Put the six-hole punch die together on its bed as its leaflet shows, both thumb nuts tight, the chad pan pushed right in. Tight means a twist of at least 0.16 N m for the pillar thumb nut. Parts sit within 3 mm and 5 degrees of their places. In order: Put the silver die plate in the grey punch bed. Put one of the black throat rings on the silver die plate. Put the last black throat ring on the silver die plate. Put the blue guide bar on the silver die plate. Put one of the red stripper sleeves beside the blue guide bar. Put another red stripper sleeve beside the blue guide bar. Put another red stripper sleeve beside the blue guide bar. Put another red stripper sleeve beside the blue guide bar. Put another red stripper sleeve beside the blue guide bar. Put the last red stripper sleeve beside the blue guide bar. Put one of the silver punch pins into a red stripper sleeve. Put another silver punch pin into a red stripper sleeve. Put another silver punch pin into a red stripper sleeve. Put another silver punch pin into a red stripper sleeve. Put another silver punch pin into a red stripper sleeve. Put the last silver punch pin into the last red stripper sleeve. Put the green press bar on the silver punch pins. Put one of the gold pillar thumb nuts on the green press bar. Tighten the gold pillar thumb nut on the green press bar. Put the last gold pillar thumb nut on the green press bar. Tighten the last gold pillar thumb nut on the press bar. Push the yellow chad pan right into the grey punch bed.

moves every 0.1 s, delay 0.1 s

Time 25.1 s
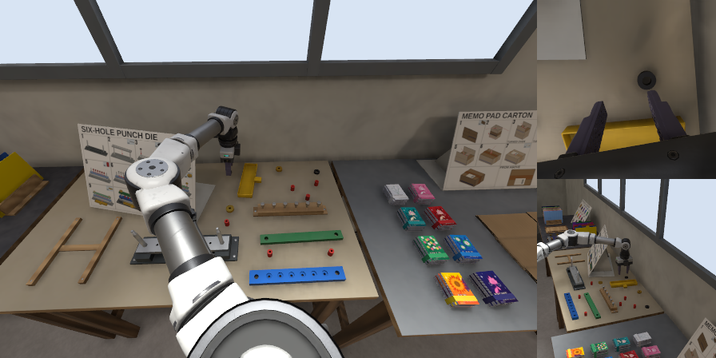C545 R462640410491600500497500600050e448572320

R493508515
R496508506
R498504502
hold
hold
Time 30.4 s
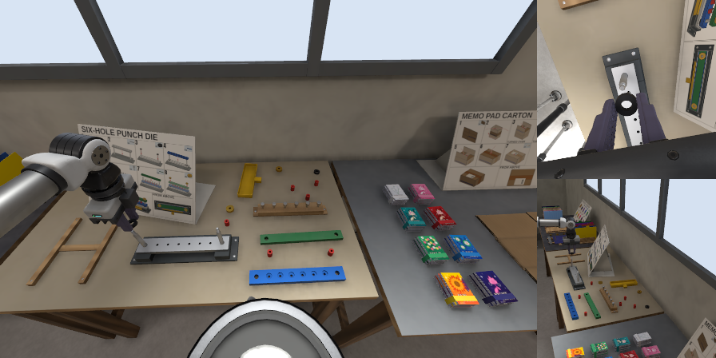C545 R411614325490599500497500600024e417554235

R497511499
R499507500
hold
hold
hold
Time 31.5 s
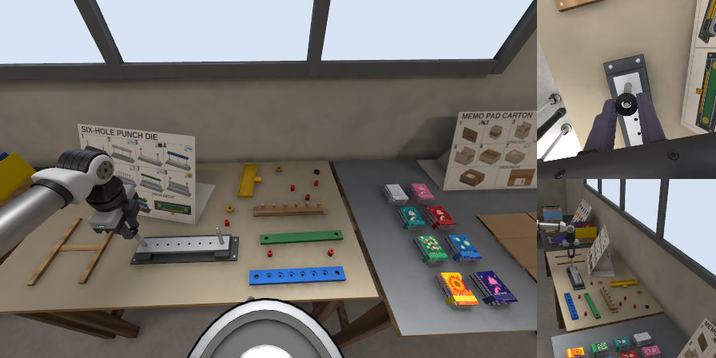C545 R410622324489599500496500600024e416558234

R500520501
R501526500
R500527500
R500524500
R500518500
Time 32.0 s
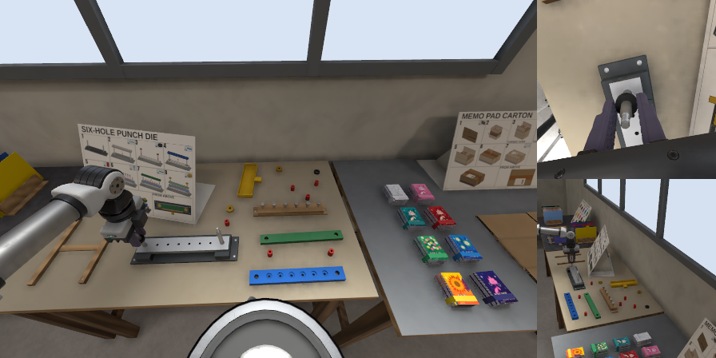C545 R410634324489599500496500600024e415563235

R501513500
R501509500
R500507500
hold
hold
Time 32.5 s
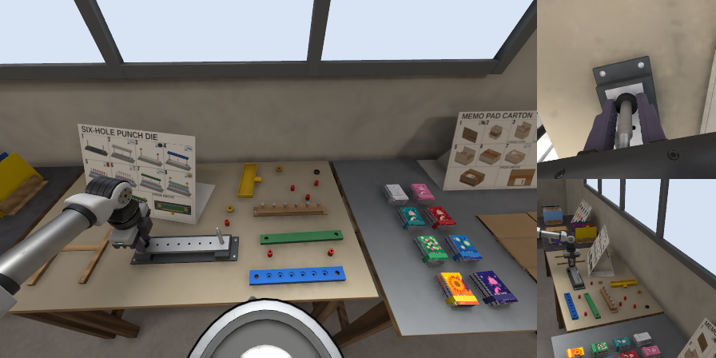C545 R410641324488599500496500600024e414566236

R500501500500500500515
hold
hold
hold
hold
hold
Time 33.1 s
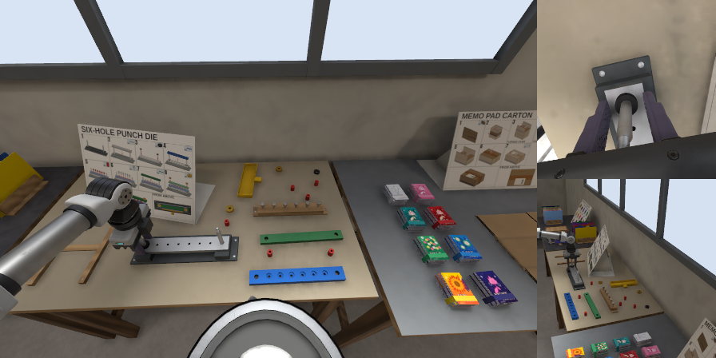C545 R410641324489599500496500600039e414566236

R500499500
R500493500
R500485500
R500473500
R500463500
R499456500
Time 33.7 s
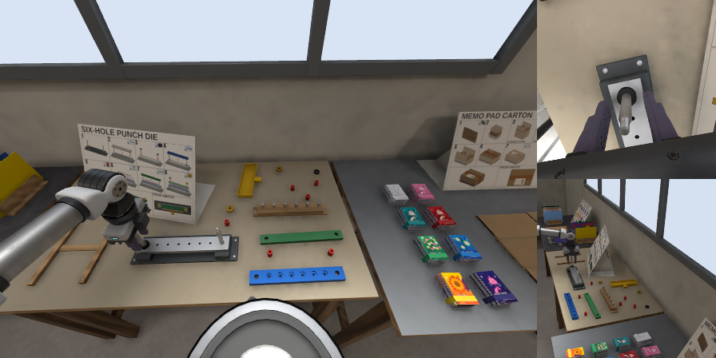C545 R410633324489599500496500600039e415563235

R502457502500500500510
R515469509
R529482518500500499500
R539496525
R543504527500500499500
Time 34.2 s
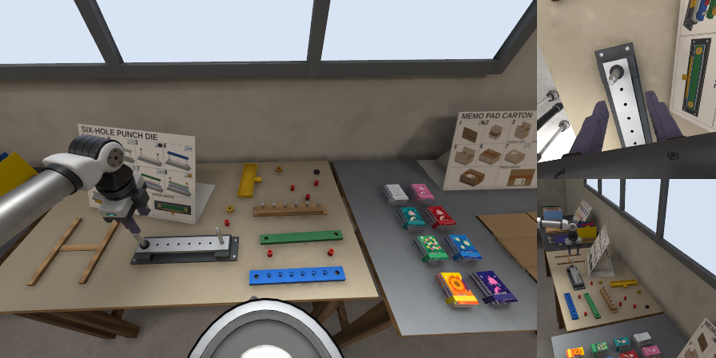C545 R418616330489599500496499600050e417554238

R546508527
R546508528500500498500
R546508528
R546508528
R545508528500501499500e505507543
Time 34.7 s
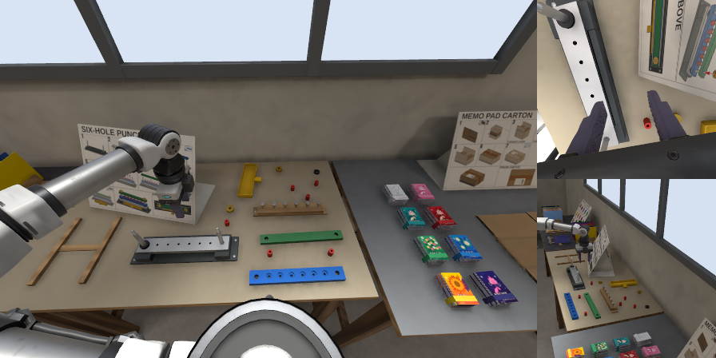C545 R442620344491600500496499600049e416554257

R545508528
R545509528500500498500
R545508528
R546508528
R545508528501500499500
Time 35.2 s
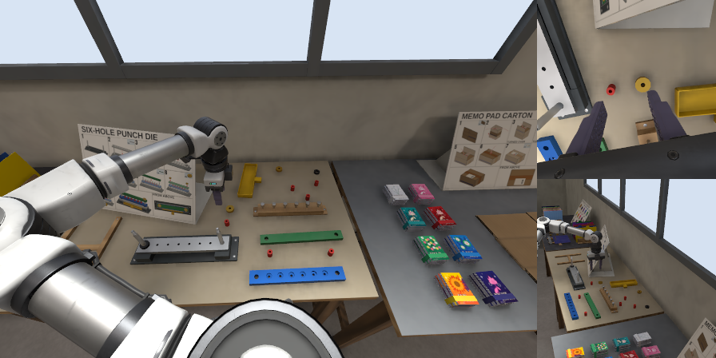C545 R466625360493600500496500600049e421557281

R545508528
R545508528500500499500
R545508528500500499500
R545509528
R545508528501500499500
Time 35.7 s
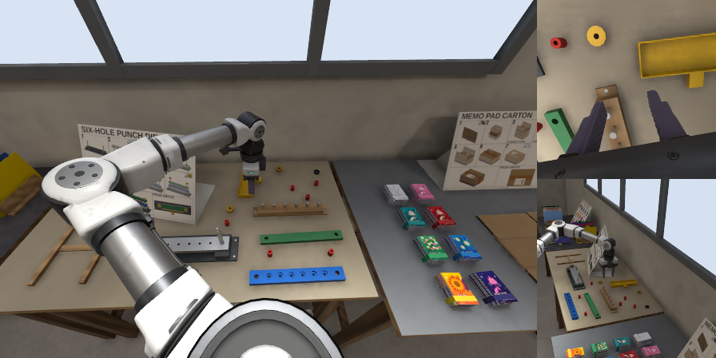C545 R491629375495600500496500600049e434560304

R545508528
R546508528500500499500
R546508528500501498500
R545508528
R545508528501500499500
